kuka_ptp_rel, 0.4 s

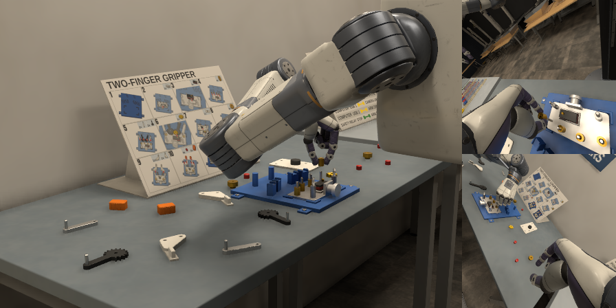R joints 99 113 -84 112 114 -75 -36, 341 -500 1036, 0 0 -100, 82 58 0, 8, tips 15 30 125, 15 64 126, 6 44 74, -10 40 66, -21 39 59. L joints 56 3 -62 87 84 -89 -55, 406 -124 877, -1 0 -100, 63 78 0, 4, tips 15 -32 124, 16 -58 126, 7 -44 71, -10 -41 62, -22 -39 57. Torso joints 661. Base. Camera -411 1016 1233, 68 -69 -24, -72 -70 -2

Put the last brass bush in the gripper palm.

R: GRIP(8.7)
L: PTP_REL {A1 -0.34, A2 0.05, A3 -0.23, A4 -0.06, A5 -0.42, A6 0.31, A7 -0.38}
L: GRIP(0.2)
